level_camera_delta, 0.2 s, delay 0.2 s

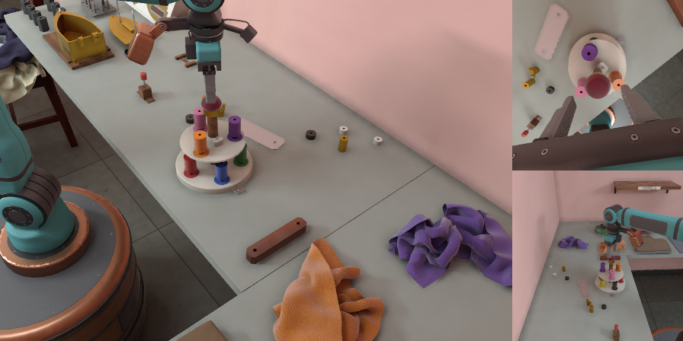R -85 581 873, 0 100 0, 12 0 -99, 68. Base. Camera 817, 2 69 73, 100 -3 0

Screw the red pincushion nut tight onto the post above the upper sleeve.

R457440503 B500500500
